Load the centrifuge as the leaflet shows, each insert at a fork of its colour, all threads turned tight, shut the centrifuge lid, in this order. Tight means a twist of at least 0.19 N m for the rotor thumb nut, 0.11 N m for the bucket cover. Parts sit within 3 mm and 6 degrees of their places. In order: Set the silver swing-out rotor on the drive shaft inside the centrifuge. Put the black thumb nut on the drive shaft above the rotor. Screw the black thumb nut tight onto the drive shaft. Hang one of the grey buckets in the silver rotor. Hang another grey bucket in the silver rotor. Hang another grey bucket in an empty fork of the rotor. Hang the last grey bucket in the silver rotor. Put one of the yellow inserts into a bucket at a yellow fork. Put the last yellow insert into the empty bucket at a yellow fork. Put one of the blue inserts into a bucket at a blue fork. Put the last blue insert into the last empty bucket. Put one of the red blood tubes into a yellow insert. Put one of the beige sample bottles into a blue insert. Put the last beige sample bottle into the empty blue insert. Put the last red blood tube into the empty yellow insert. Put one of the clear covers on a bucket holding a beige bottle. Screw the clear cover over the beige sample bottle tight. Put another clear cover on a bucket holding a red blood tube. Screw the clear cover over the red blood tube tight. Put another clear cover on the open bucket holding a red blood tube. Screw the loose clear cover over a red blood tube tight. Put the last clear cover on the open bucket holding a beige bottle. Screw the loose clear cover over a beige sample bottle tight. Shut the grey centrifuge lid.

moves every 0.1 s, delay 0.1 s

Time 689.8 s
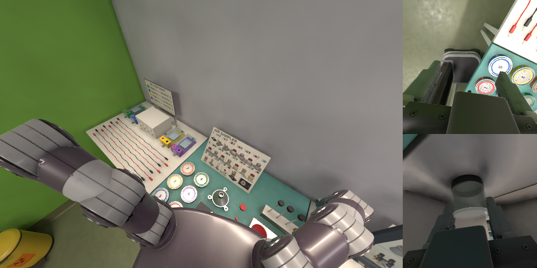C547 R670726266527579445590500544053e622623281 L396669300500600500542500591094e427550286

R497471507
R493463515500500500500
R488458522
R483457524
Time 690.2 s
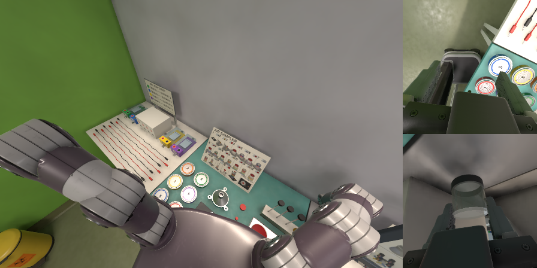C547 R669715270528579445590499544053e620611284 L396669300500600500542500591094e426550287

R479456522499499500500
R475456518
R470458510500498501500
R466459503500497501500
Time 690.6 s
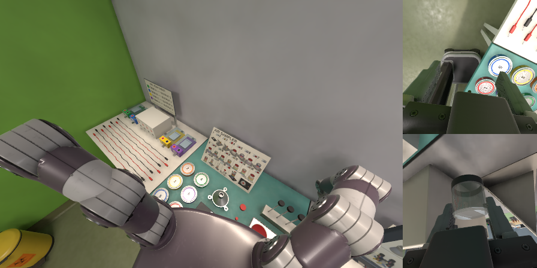C548 R660696279529579446589499546053e613593289 L396669299500600500542500591094e427550286

R462463495500497501500
R460467488499497501500
R459473479499497501500
R461479472500496501500
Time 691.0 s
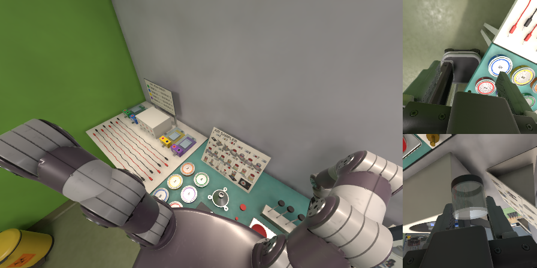C547 R644680278532579448586499551053e601574287 L396669299500600500542500591094e427550286

R466484463500496501500
R473488456499497501500
R486492451499498501500
R499495449
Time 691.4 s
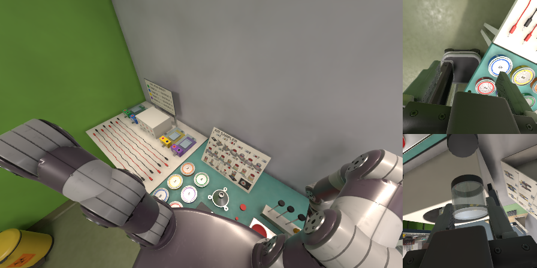C547 R630673263535579450583499556053e592563278 L397669300500600500542500591094e427550286

R512498450500499500500
R523500453
R531501457
R536502460
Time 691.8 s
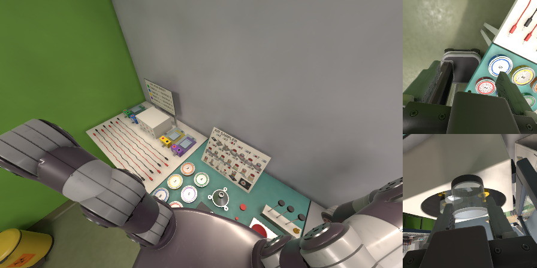C547 R634672242535580451582500558053e594560263 L397669300500600500542500591094e427550287

R540502463
R541503465
R539505468
R535506472
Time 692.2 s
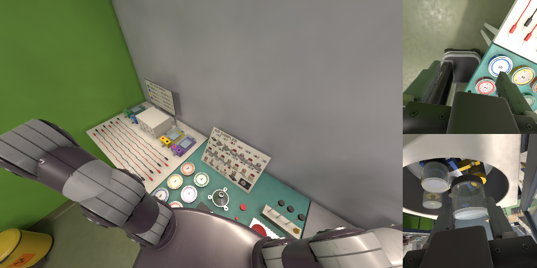C547 R650673226535579450582500557053e603564252 L396669300500600500542500591094e427550287

R526508480
R515509489
R506505495
hold
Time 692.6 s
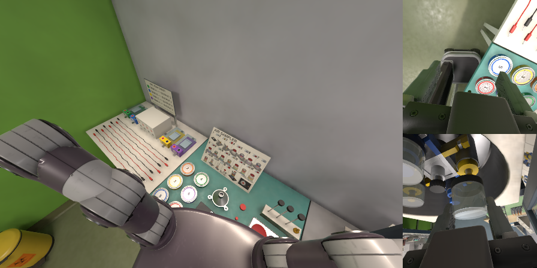C547 R661677217535579450582500558053e610570246 L396669300500600500542500591094e426550287

R500499500
hold
hold
hold
R501500501
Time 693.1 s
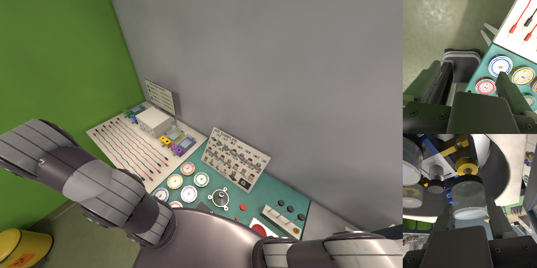C547 R662677216536579450582500558053e610570246 L396669300500600500542500591094e427550287

hold
hold
hold
R500504500
R501509499
